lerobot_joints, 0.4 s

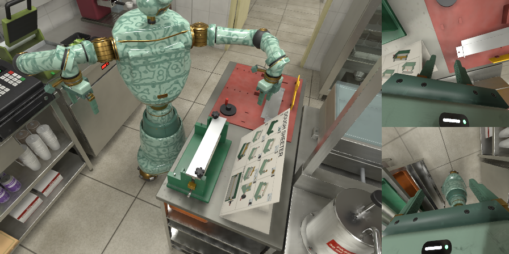R joints 121 77 -86 121 -126 141 -137, 359 -358 1140, 0 0 -100, -77 -64 0, 110. L joints 103 63 -84 90 138 -128 -90, 497 404 1067, -1 1 -100, -29 96 2, 46. Torso joints 321. Base. Camera 1132 -193 1780, -62 23 -75, 33 94 1
{"right_j1.pos": 121.4, "right_j2.pos": 76.7, "right_j3.pos": -86.4, "right_j4.pos": 121.2, "right_j5.pos": -125.8, "right_j6.pos": 141.4, "right_j7.pos": -137.0, "right_grip.pos": 100, "left_j1.pos": 103.0, "left_j2.pos": 62.7, "left_j3.pos": -83.9, "left_j4.pos": 89.7, "left_j5.pos": 137.6, "left_j6.pos": -127.6, "left_j7.pos": -90.4, "left_grip.pos": 41, "t1.pos": 321.5, "forward.pos": 0.0, "left.pos": 0.0, "turn_left.pos": 0.0}

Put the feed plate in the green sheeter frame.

{"right_j1.pos": 121.4, "right_j2.pos": 76.7, "right_j3.pos": -86.4, "right_j4.pos": 121.2, "right_j5.pos": -125.8, "right_j6.pos": 141.4, "right_j7.pos": -137.0, "right_grip.pos": 100, "left_j1.pos": 97.3, "left_j2.pos": 67.0, "left_j3.pos": -83.7, "left_j4.pos": 82.7, "left_j5.pos": 129.5, "left_j6.pos": -120.9, "left_j7.pos": -88.7, "left_grip.pos": 41, "t1.pos": 321.5, "forward.pos": -0.1, "left.pos": 0.0, "turn_left.pos": 0.0}
